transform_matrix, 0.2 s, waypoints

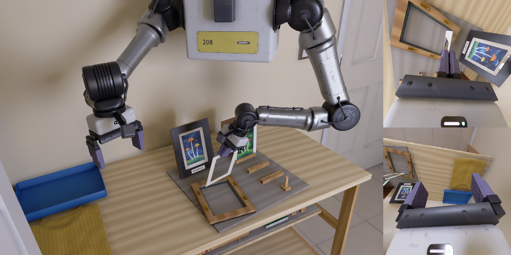R 590 -124 479, 2 3 -100, 90 -44 1, 94. L 154 3 222, 12 -44 -89, -52 -79 32, 1. Base. Camera 1076 270 854, -81 -34 -47, -36 93 -7
right matrix: 0.436 0.900 0.022 0.590 0.899 -0.436 0.028 -0.124 0.035 0.007 -0.999 0.479; gripper: 0.094
left matrix: 0.843 -0.524 0.121 0.154 -0.427 -0.790 -0.439 0.003 0.326 0.319 -0.890 0.222; gripper: 0.001
base: 0.000 0.000 0.000

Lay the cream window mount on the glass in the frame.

right matrix: 0.436 0.900 0.021 0.590 0.899 -0.436 0.028 -0.124 0.035 0.007 -0.999 0.480
left matrix: 0.846 -0.520 0.116 0.169 -0.420 -0.785 -0.455 0.001 0.327 0.336 -0.883 0.216; gripper: 0.000
